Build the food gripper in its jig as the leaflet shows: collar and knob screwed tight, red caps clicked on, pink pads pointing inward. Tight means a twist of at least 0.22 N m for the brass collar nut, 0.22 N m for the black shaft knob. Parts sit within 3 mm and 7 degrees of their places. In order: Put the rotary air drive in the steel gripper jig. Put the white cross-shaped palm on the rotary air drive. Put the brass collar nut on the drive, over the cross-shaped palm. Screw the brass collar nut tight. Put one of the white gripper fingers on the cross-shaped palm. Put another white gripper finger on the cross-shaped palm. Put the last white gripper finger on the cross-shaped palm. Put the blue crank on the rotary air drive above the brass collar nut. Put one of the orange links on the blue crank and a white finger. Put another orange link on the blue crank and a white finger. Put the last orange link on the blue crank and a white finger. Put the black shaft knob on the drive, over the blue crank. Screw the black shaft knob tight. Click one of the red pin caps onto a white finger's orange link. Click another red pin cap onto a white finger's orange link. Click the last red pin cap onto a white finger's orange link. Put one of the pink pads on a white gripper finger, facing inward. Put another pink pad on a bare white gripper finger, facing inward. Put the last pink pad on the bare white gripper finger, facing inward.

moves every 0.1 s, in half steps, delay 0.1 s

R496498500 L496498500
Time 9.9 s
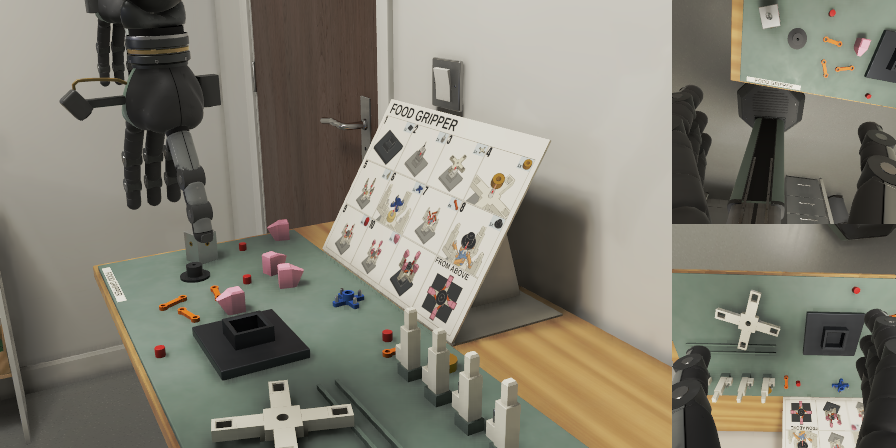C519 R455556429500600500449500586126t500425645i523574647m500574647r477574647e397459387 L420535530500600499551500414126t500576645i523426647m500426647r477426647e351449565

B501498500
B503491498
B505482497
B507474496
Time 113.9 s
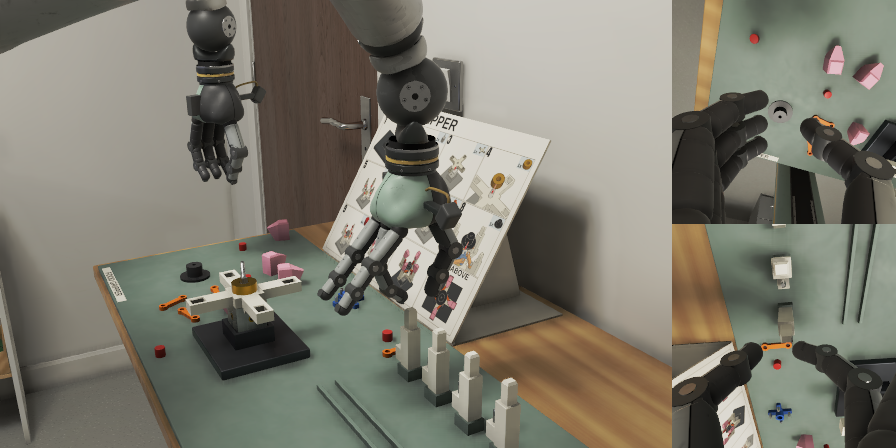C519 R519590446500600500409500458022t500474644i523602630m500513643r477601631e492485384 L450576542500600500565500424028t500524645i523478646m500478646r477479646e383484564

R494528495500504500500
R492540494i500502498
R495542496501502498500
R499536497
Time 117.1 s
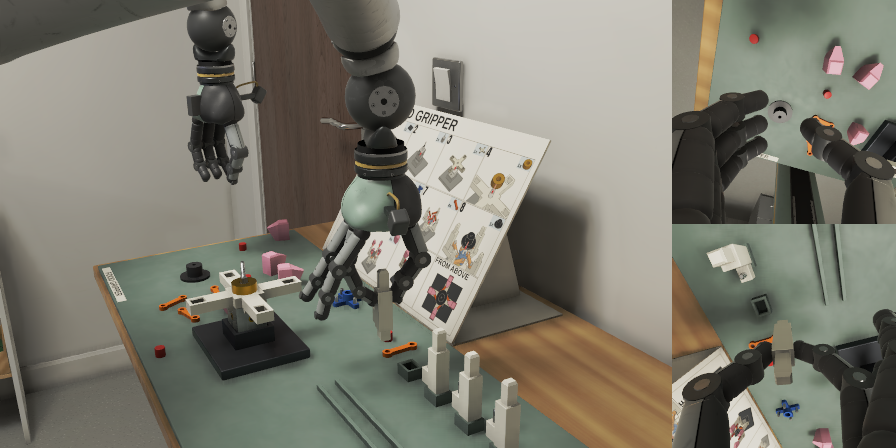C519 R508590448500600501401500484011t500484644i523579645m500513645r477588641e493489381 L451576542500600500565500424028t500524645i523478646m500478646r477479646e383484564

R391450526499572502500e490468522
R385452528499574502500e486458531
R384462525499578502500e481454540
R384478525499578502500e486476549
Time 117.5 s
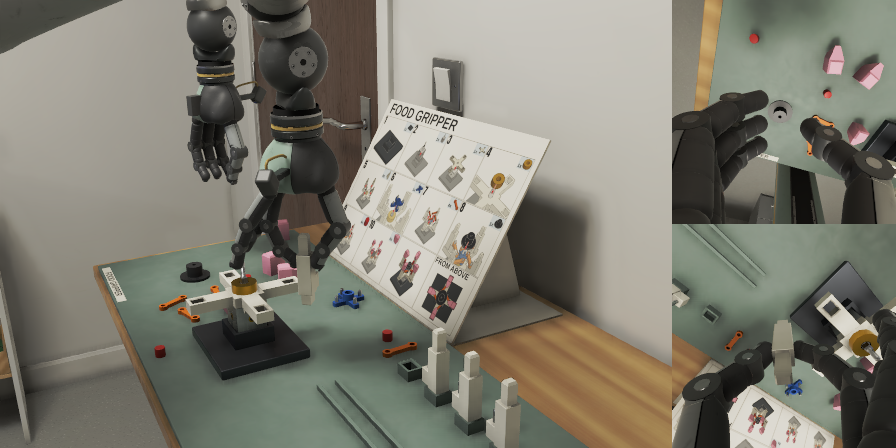C519 R484580454500600501407500537011t500484644i523579645m500513645r477588641e491483384 L450576542500600500565500424028t500524645i523478646m500478646r477479646e383484564

R382490526499580502500e491498557
R383498527501578503500e488500563
R401504522501566503500e480488561
R430508513499548502500e484494548
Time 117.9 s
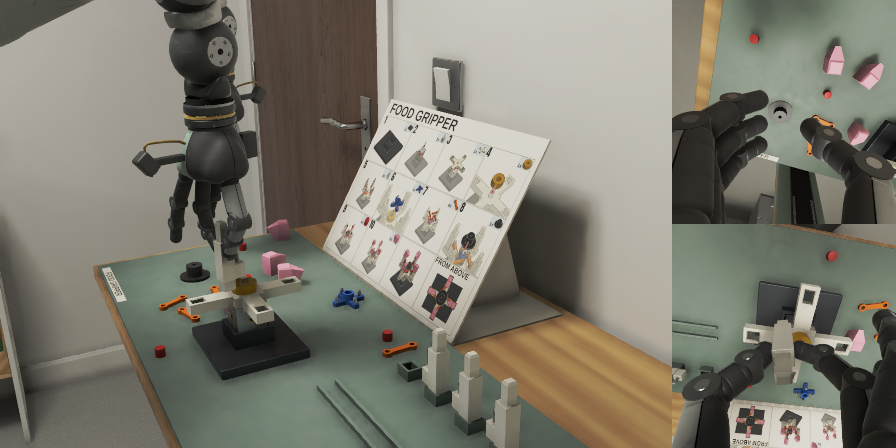C519 R459578460500600501443499582011t500484644i523579645m500513645r477588641e488479397 L451576542500600500565500424028t500524645i523478646m500478646r477479646e383484563

R457510506500530500500
R484506501502512501500
R496502498
R500500496
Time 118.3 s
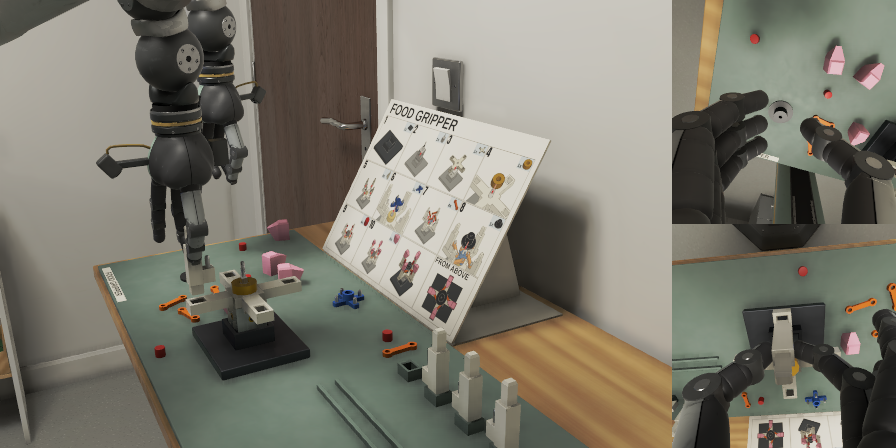C519 R451580462500600500459500591011t500484644i523579645m500513645r477588641e486479404 L450576542500600500565500424028t500524645i523478646m500478646r477479646e383484563

R499500497
hold
hold
hold
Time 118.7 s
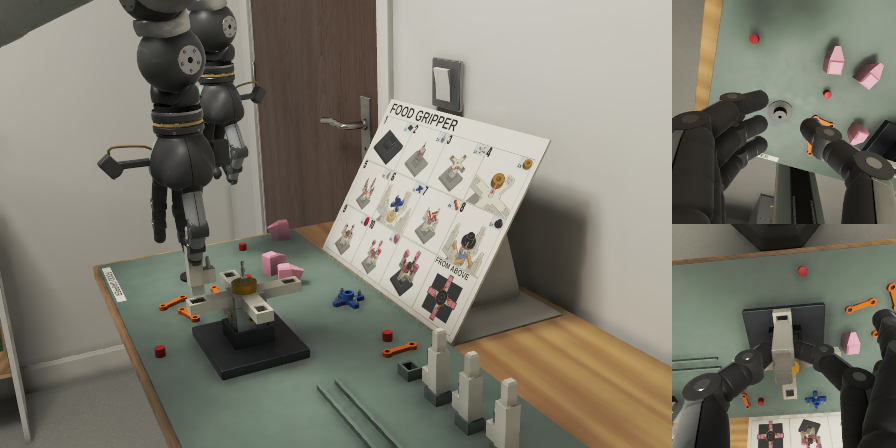C519 R451580462500600501459499591011t500484644i523579645m500513645r477588641e486479404 L450576542500600500565500424028t500524645i523478646m500478646r477479646e383484563

hold
R498502495
R496506494503498499500
hold
R500504496501500498500
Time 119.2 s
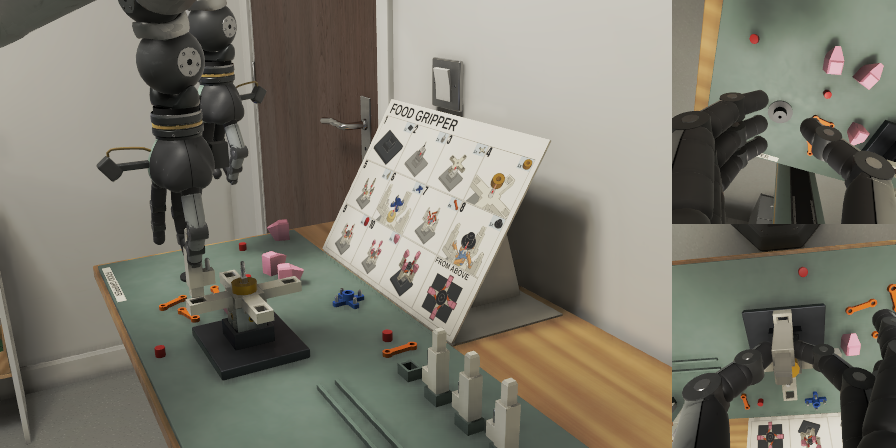C519 R451581462500600501459499591011t500484644i523579645m500513645r477588641e486480404 L451576542500600500565500424028t500524645i523478646m500478646r477479646e383484563

R500512496
R497520496
R499520497
R499516497
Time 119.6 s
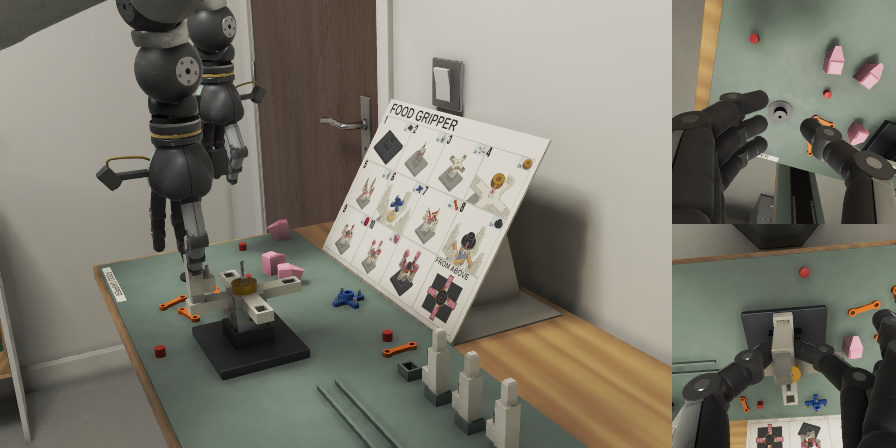C519 R451584462500600501459499591011t500484644i523579645m500513645r477588641e486481405 L450576542500600500565500424028t500524645i523478646m500478646r477479646e383484563

hold
hold
R499500497
hold
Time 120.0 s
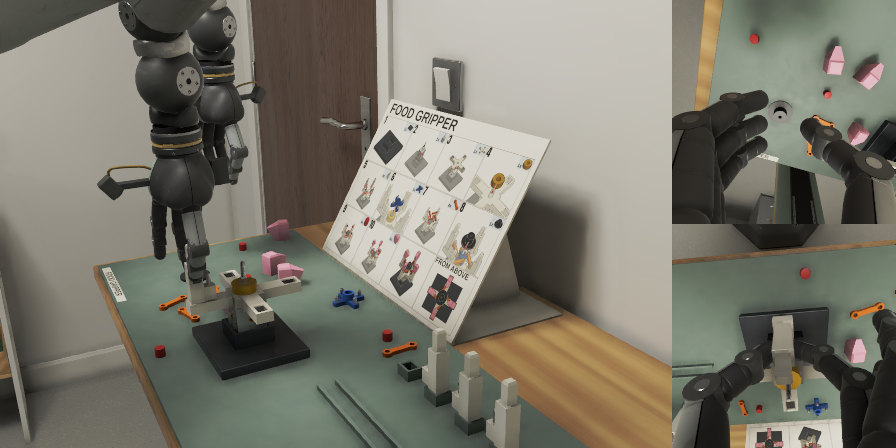C519 R451586462501600501459499591011t500484644i523579645m500513645r477588641e487483405 L451576542500600500565500424028t500524645i523478646m500478646r477479646e383484563

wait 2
Rt500512495i500499500m500481492r500501500
Rt500500501i500501500m500499500
Rt500499500i500501500m500501500
Ri500501500
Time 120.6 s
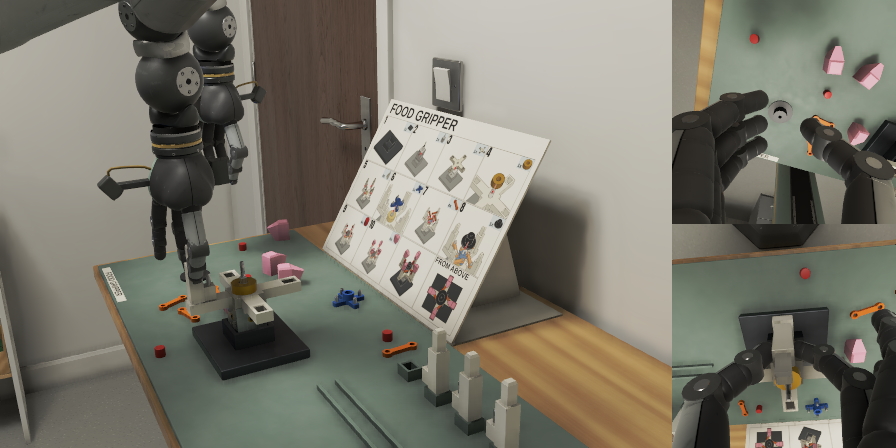C519 R451586462501600501459499591013t500483644i523579645m500514646r477588641e487483405 L450576542500600500565500424028t500524645i523478646m500478646r477479646e383484563

Rt500499499i500499500m500500499
hold
Rt500497500m500502500
Rt500497500m500503500
Rt500497500
Ri500508496r500504498
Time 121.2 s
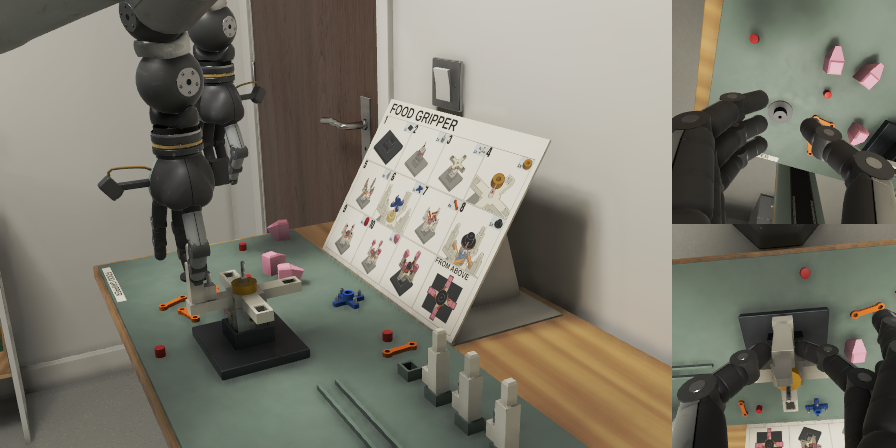C519 R451586462501600501459499591020t500480644i523579645m500517645r477588640e487483405 L451576542500600500565500424028t500524645i523478646m500478646r477479646e383484563

Ri500516491m500502501r500509493
Ri500516490m500502501r500511492
Rt500499501i500514490m500502501r500510492
Ri500510492r500507494
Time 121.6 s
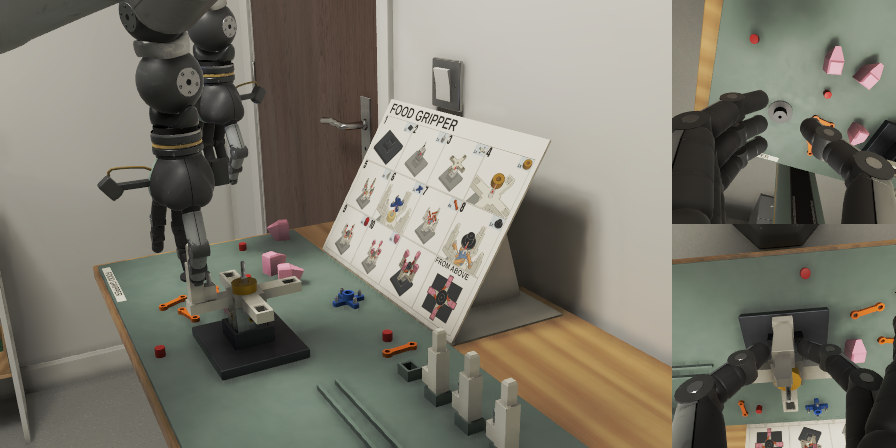C519 R451586462501600501459499591023t500478644i523593637m500519646r477597634e487483405 L451576542500600500565500424028t500524645i523478646m500478646r477479646e383484563

Ri500507494
R499486497i500505496r500504497
R499464497m500501500r500503498
R499446497r500504496
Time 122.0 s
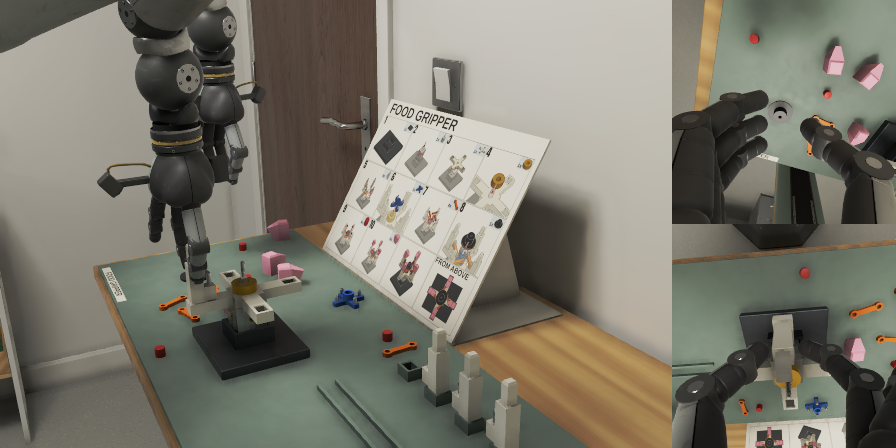C519 R451584462501600501459499591025t500477645i523601630m500520646r477600631e487482405 L451576542500600500565500424028t500524645i523478646m500478646r477479646e383484563

R500436496497500501500r500501499e488456483
R505442494497496501500t500497500m500503500r500502498
R518458491499488502500
R537480482499478502500
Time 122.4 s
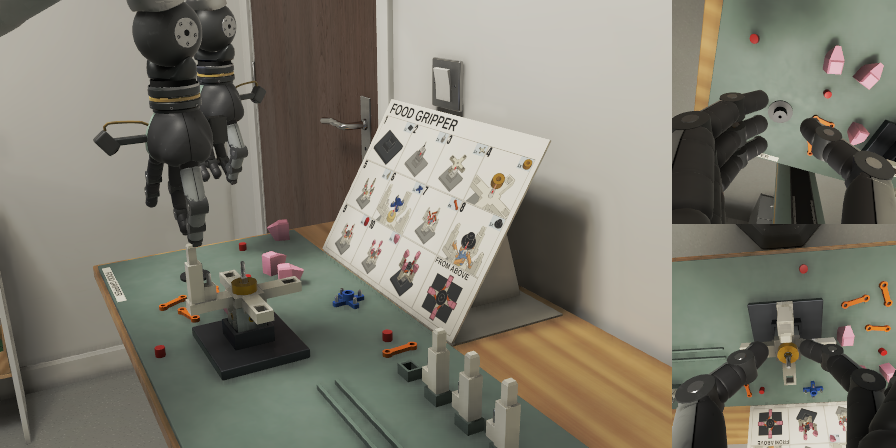C519 R452572461500600501456499590028t500477645i523602629m500522646r477600631e485474401 L450576542500600500565500424028t500524645i523478646m500478646r477479646e383484563

R556498475500466500500
R575510467500454500500
R593516458498442499500
R604520454498436499500e509502443
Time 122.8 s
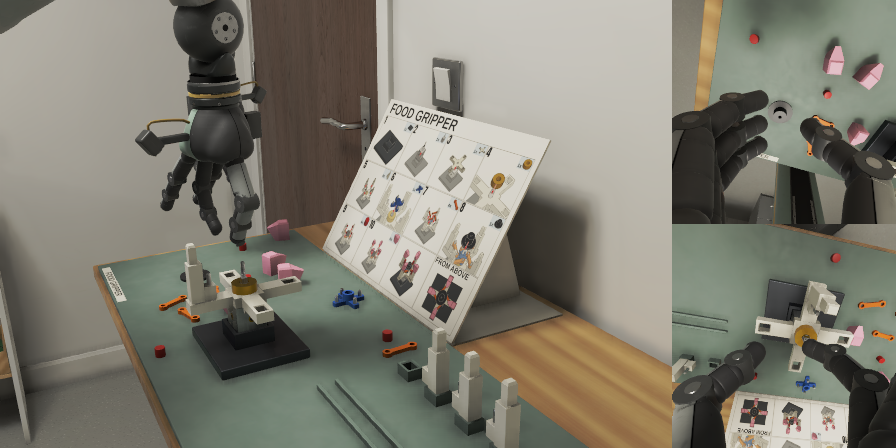C519 R466572455499600500432499573031t500475645i523602629m500523646r477601631e487473391 L451576542500600500565500424028t500524645i523478646m500478646r477479646e383484563

R605522455501434498500
R605526455501432498500
R603530455501434498500
R605532455501434498500
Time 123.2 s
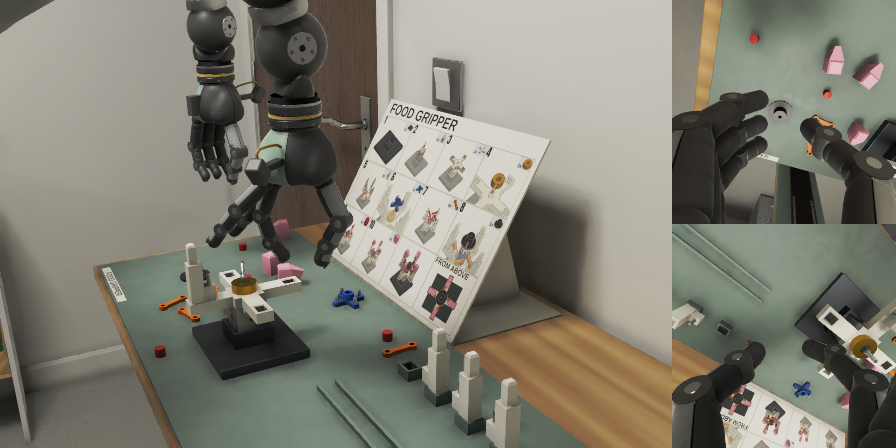C519 R489578446499600500405499532031t500475645i523602629m500523646r477601631e489475379 L451576542500600500565500424028t500524645i523478646m500478646r477479646e383484563

R605532455501434498500
R605532456501432498500e511530485
R602532457501434498500e515544487
R584530462500446500500e512538497
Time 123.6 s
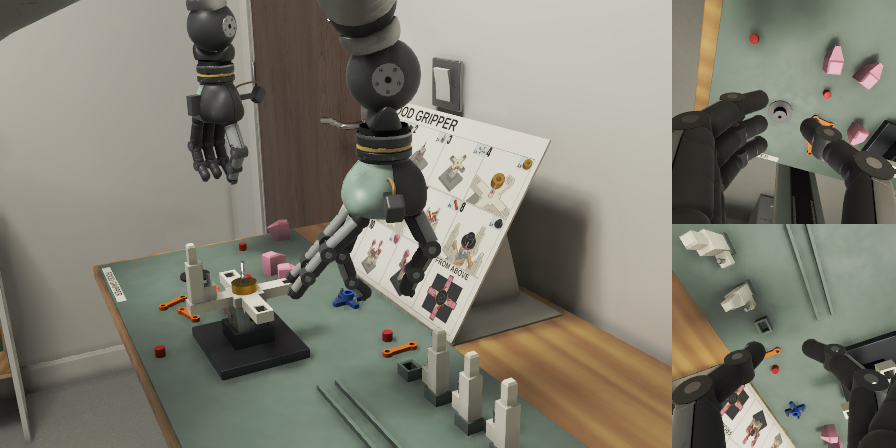C519 R513585436499600501402499482031t500475645i523602629m500523646r477601631e490480373 L451576542500600500565500424028t500524645i523478646m500478646r477479646e383484564

R560524471499460497500e509528504
R534516485499476497500e506520505
R511504494501490498500e504512502
hold
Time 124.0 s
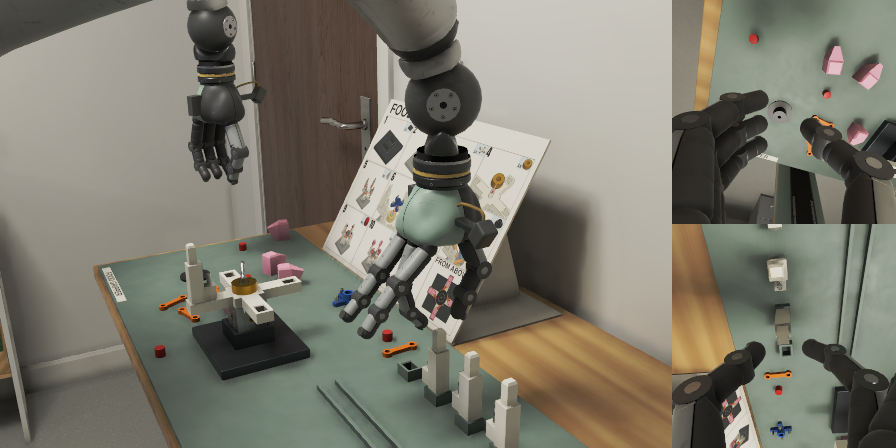C519 R525590431499600500409499458031t500474645i523602629m500523646r477601631e492486372 L451576542500600500565500424028t500524645i523478646m500478646r477479646e383484564

hold
hold
hold
hold
R497500501
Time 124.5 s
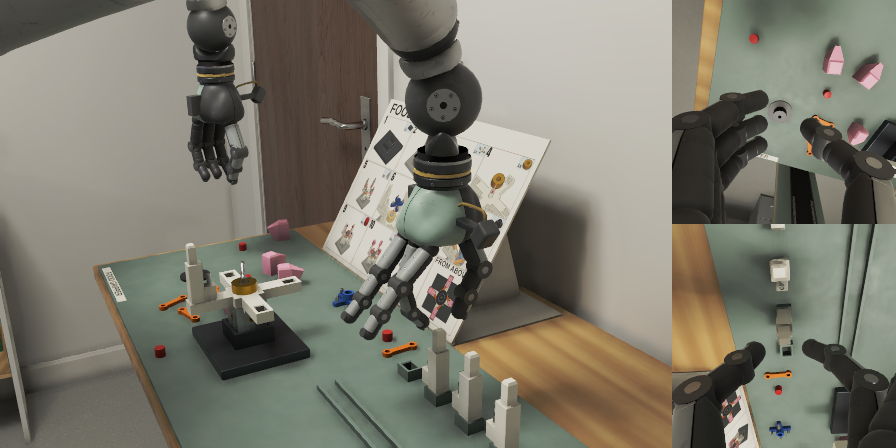C519 R525590431500600500410500457031t500474645i523602629m500523646r477601631e492486371 L451576542500600500565500424028t500524645i523478646m500478646r477479646e383484564

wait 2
R498498499
hold
R496502498
R495518496500502500500
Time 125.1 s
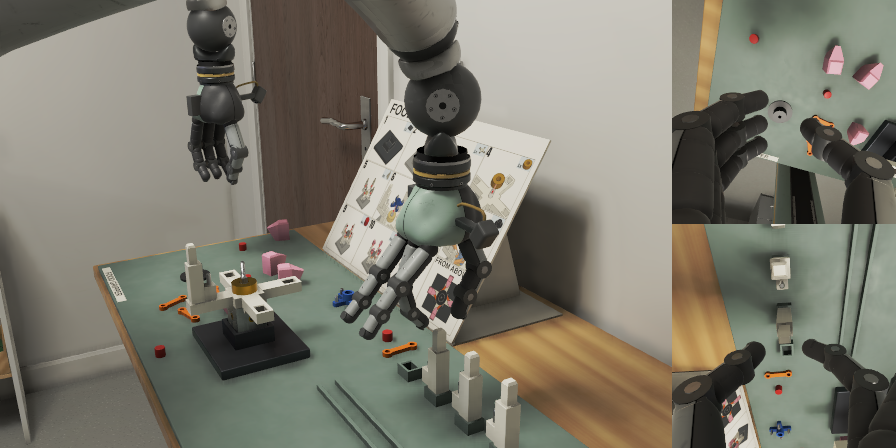C519 R525590432500600500410500457031t500474645i523602629m500523646r477601631e493486372 L451576542500600500565500424028t500524645i523478646m500478646r477479646e383484564

R495534496
R497540496500502500500e508534506
R497538496e509542504
R499534497
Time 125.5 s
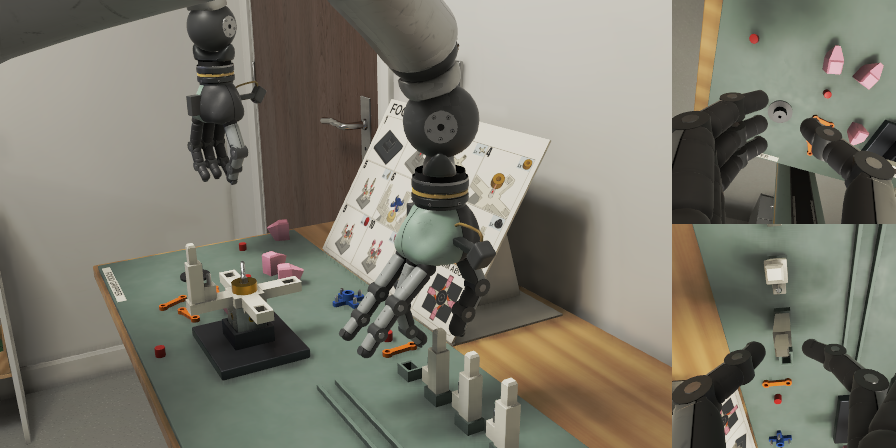C519 R524596431499600500409500459031t500474645i523602629m500523646r477601631e494491372 L451576542500600500565500424028t500524645i523478646m500478646r477479646e383484564

R498528499
R498516499
R496504498
hold
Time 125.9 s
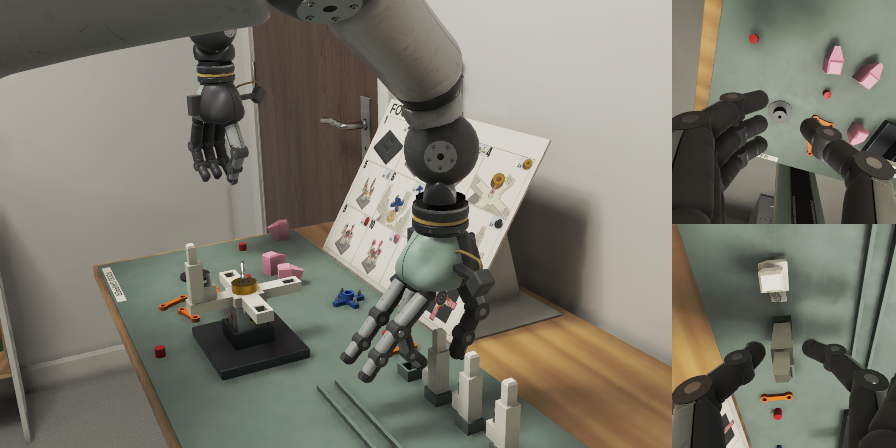C519 R524603431499600500409500459031t500474645i523602629m500523646r477601631e495496372 L451576542500600500565500424028t500524645i523478646m500478646r477479646e383484563

Rt500502500m500499500r500502498
Rt500506500m500495500
Rt500509500m500492500
Rm500490500
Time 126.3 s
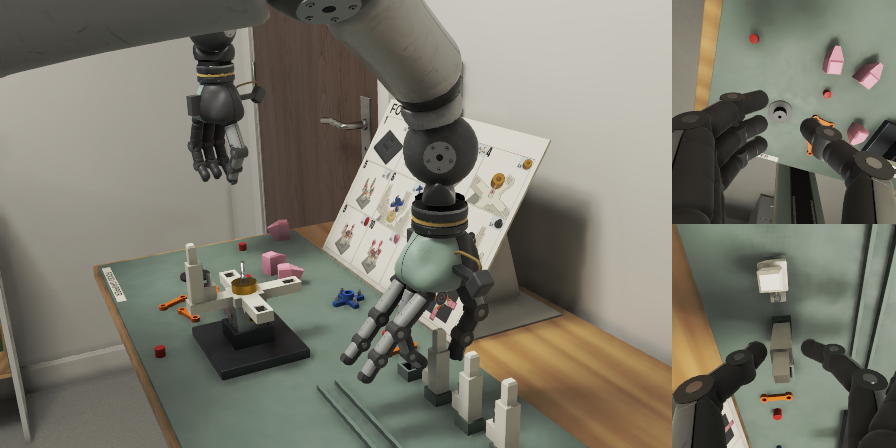C519 R524603431500600500409500459027t500477645i523602629m500521646r477600631e495496372 L451576542500600500565500424028t500524645i523478646m500478646r477479646e383484564

Rt500507498i500499501m500491497r500501499
Rt500501500i500501500m500499500r500502498
Rt500507498i500499501m500492497
Rt500516494i500495504m500478491r500499500
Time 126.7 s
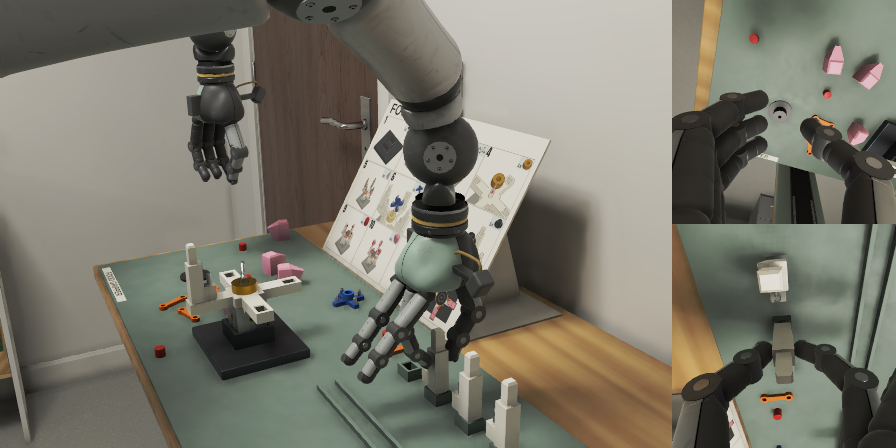C519 R524603431500600500409500459016t500482645i523603629m500516646r477600632e495496372 L451576542500600500565500424028t500524645i523478646m500478646r477479646e383484563

Rt500524488i500493506m500465480r500497503
Rt500525487i500493505m500464479r500494505
Ri500495503r500495504
Ri500496503r500494504
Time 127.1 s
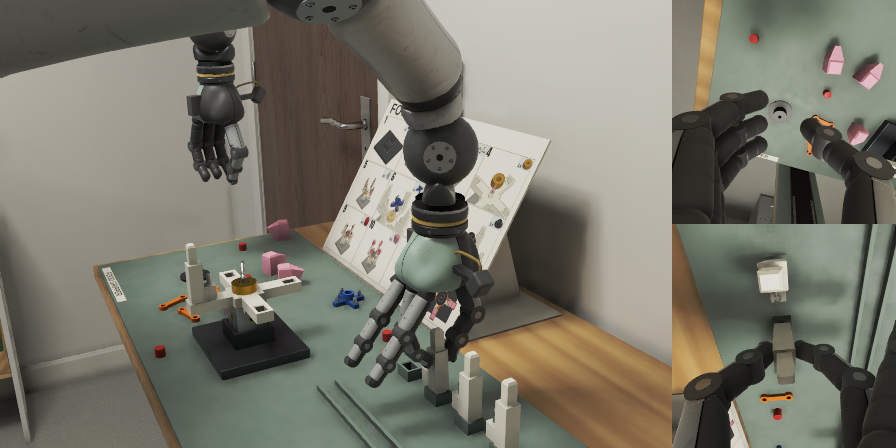C519 R524603431500600500409500459011t500485644i523592638m500514646r477595636e495496372 L451576542500600500565500424028t500524645i523478646m500478646r477479646e383484563

hold
Ri500501499r500497502
Rr500495503
R498494499
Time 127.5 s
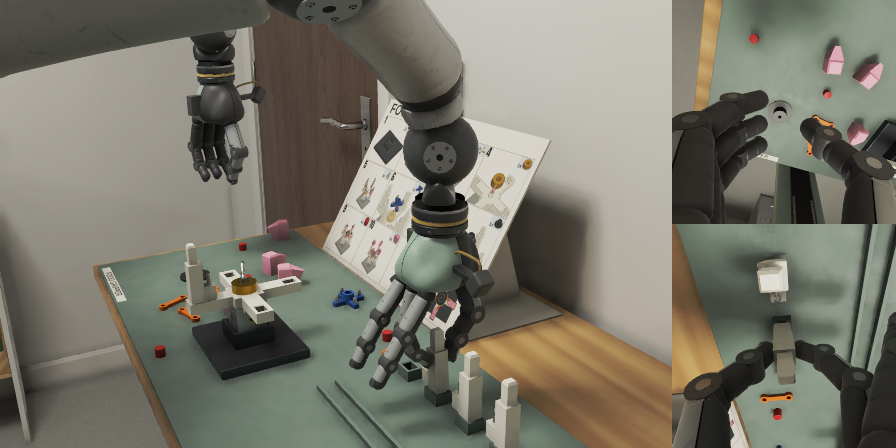C519 R524603431500600500409500459011t500485644i523589640m500514646r477590639e495496372 L451576542500600500565500424028t500524645i523478646m500478646r477479646e383484563

R498478499i500497502
R496460498i500495503r500497502
R491456505498494499500
R482460514498484499500i500498501r500498501
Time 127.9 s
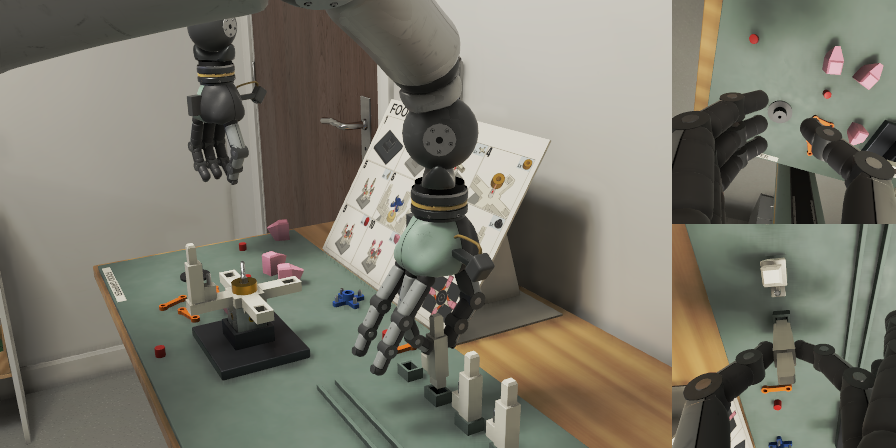C519 R524597431500600500409500458011t500485644i523586642m500514646r477585642e494493371 L451576542500600500565500424028t500524645i523478646m500478646r477479646e383484563

R466468530500466500500i500498501r500499500
R449472547500450500500
R434472560500436500500i500498501r500499500
R425468571500426500500r500497501
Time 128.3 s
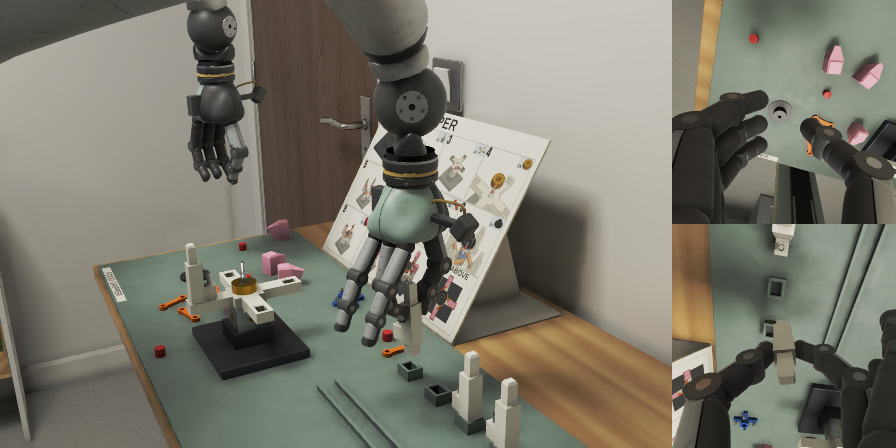C519 R515591439500600500426500433011t500485644i523584643m500514646r477583643e493488375 L451576542500600500565500424028t500524645i523478646m500478646r477479646e383484563

R422466572500424500500e485462564
R422466572500422500500i500498501r500496502
R422466572499422502500
R422468572501424503500
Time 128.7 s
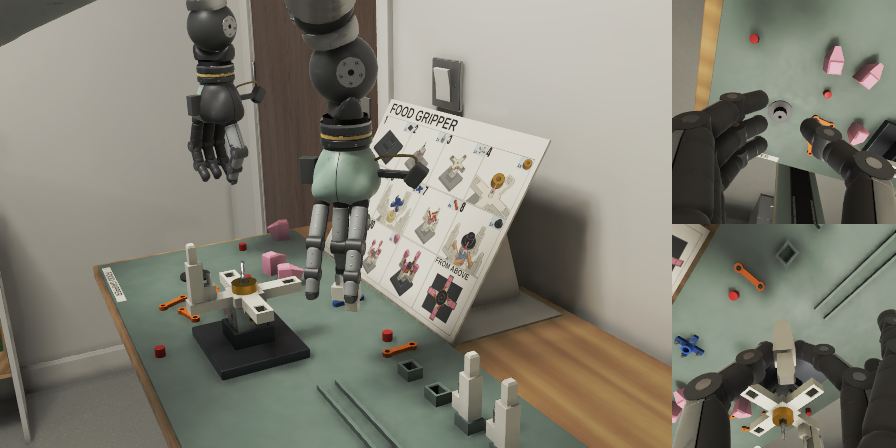C519 R499583456501600500475500403011t500485644i523582644m500514646r477580644e490480388 L450576542500600500565500424028t500524645i523478646m500478646r477479646e383484563

R422472572502424501500
R427480565500428500500
R444496549500446500500
R462508533502464501500
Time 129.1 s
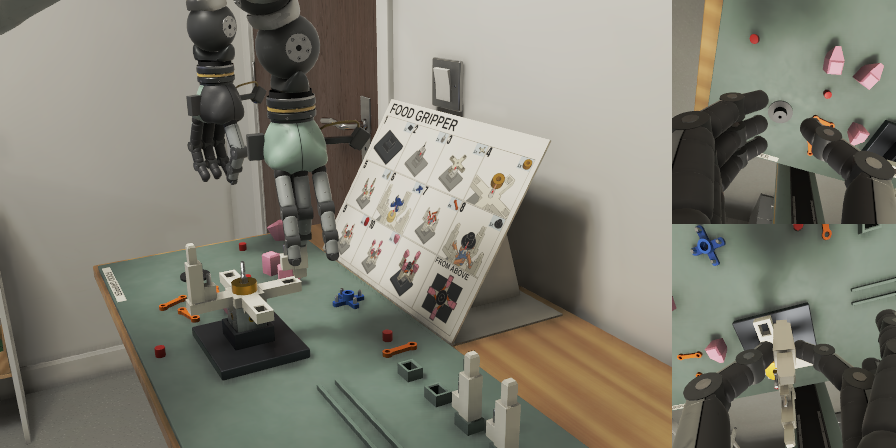C519 R483579471500600500530499405011t500485644i523581644m500514646r477578645e484475402 L450576542500600500565500424028t500524645i523478646m500478646r477479646e383484563

R482510514502482501500
R497504501
R500502496
hold
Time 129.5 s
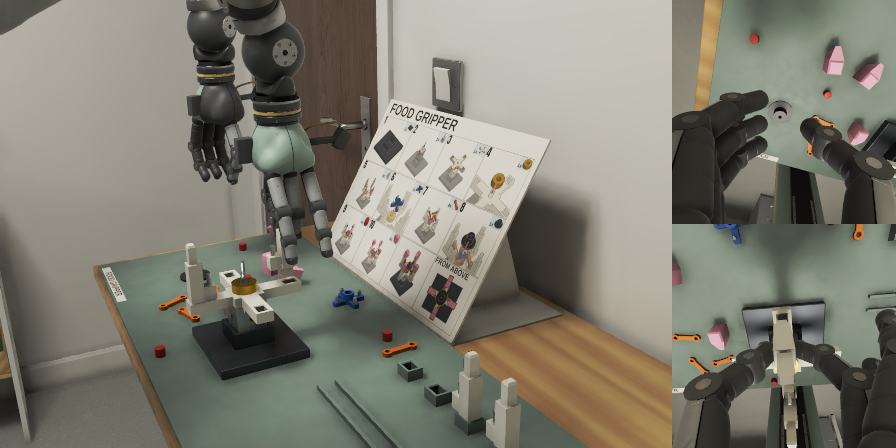C519 R480580475500600500541500409011t500485644i523581644m500514646r477578645e483475407 L451576542500600500565500424028t500524645i523478646m500478646r477479646e383484563

R499498497500500500500
hold
hold
hold
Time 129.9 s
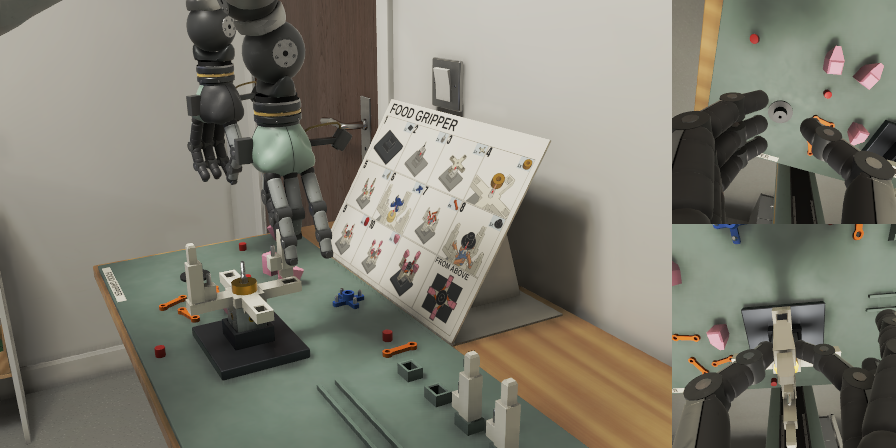C519 R480580475500600500541500409011t500485644i523581644m500514646r477578645e483475407 L450576542500600500565500424028t500524645i523478646m500478646r477479646e383484563

hold
hold
hold
R498498495
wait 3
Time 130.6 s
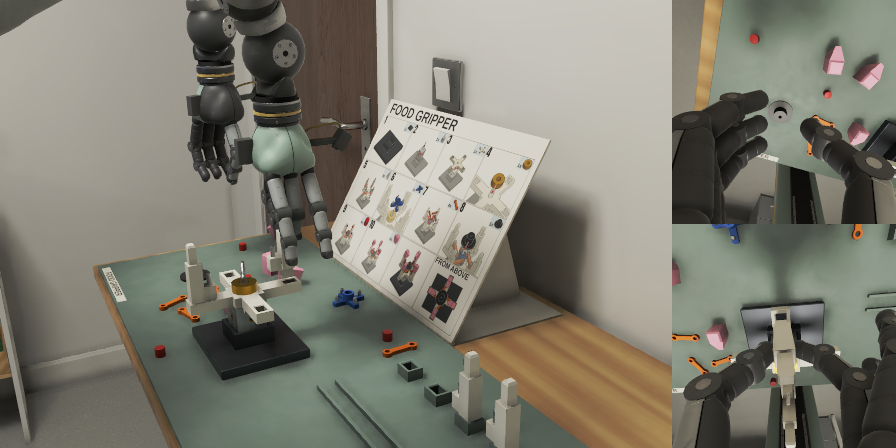C519 R480580474500600500541500409011t500485644i523581644m500514646r477578645e483475407 L451576542500600500565500424028t500524645i523478646m500478646r477479646e383484563

R501502503494498499500
R504504506489498499500
R502502505
R500504500
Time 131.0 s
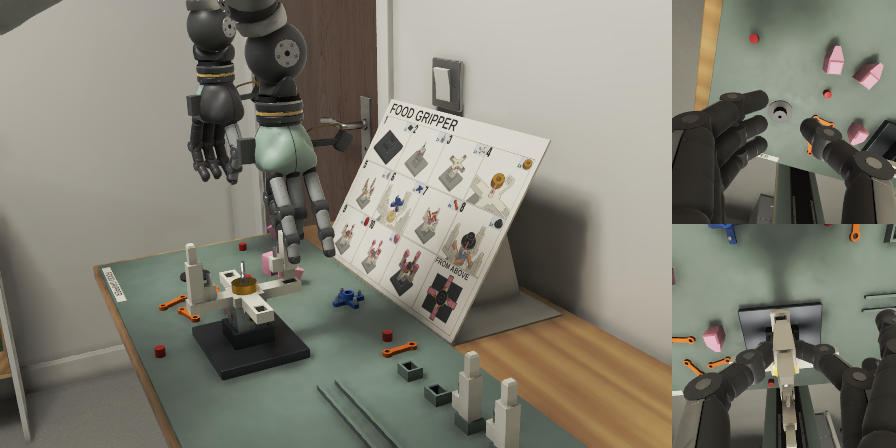C519 R481581476500600495542496409011t500485644i523581644m500514646r477578645e481475411 L451576542500600500565500424028t500524645i523478646m500478646r477479646e383484563

R500512496
R498518495
R497518496
R498516499
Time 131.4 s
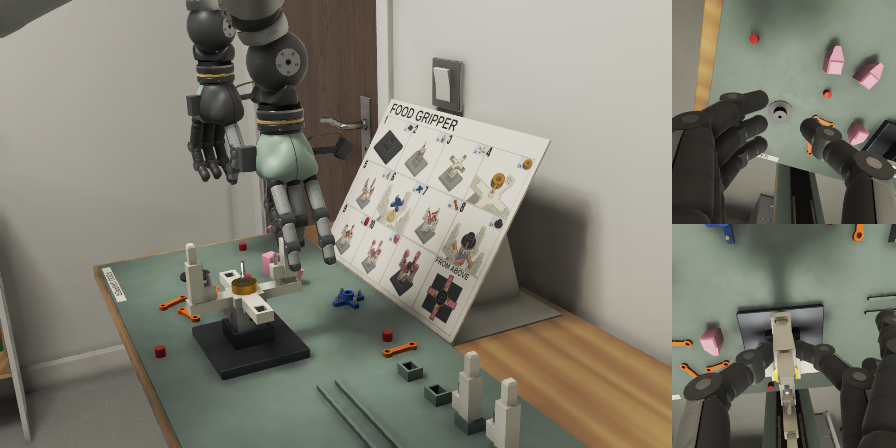C519 R480584475500600495542496409011t500485644i523581644m500514646r477578645e481477412 L451576542500600500565500424028t500524645i523478646m500478646r477479646e383484563

hold
R499502497
hold
hold
